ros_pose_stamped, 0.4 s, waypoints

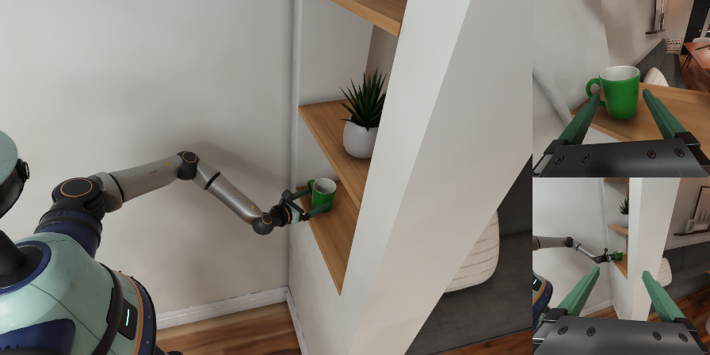R 436 -342 342, 40 90 -16, 90 -42 -11, 80. L 678 341 63, 88 44 -18, 45 -89 1, 80. Camera 384 -363 800, 14 75 -65, 98 -21 -4
right_pose: {position: {x: 0.4357, y: -0.3422, z: 0.3423}, orientation: {x: -0.660, y: -0.381, z: -0.522, w: 0.383}}
right_gripper: {position: 0.0800}
left_pose: {position: {x: 0.6777, y: 0.3405, z: 0.0626}, orientation: {x: -0.746, y: -0.183, z: -0.623, w: 0.145}}
left_gripper: {position: 0.0800}

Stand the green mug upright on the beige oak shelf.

right_pose: {position: {x: 0.4355, y: -0.3421, z: 0.3426}, orientation: {x: -0.660, y: -0.380, z: -0.522, w: 0.383}}
left_pose: {position: {x: 0.5973, y: 0.3090, z: 0.0718}, orientation: {x: -0.745, y: -0.184, z: -0.624, w: 0.147}}
